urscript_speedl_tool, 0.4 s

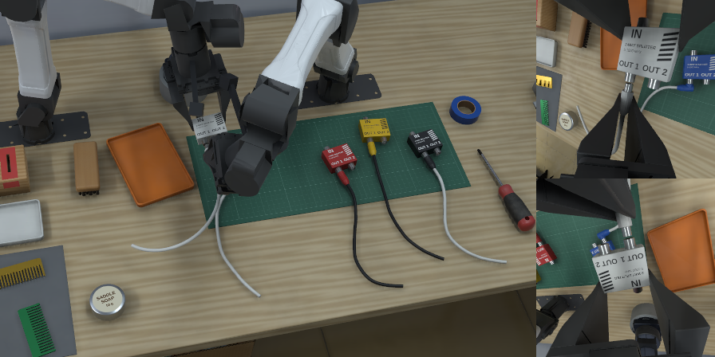R -15 1222 1020, 18 98 -8, -96 15 -25, 54. L -6 1227 945, -46 87 18, 87 41 26, 13. Camera 1374, 6 80 59, 100 -8 0

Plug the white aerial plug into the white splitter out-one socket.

speedl(in_tool([-0.004, -0.001, 0.001, 0.01, -0.02, 0.00]), a=5) # right
rq_move(105) # right
speedl(in_tool([0.011, 0.001, 0.003, 0.02, -0.03, 0.01]), a=5) # left
rq_move(246) # left
